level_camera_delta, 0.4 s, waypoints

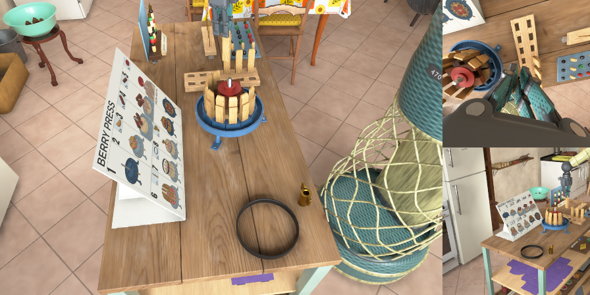R -4 481 876, -1 100 0, 39 0 92, 8. Base. Camera 726, -1 77 64, 100 1 0

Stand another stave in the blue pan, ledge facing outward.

R562472402499581500492 B500500500
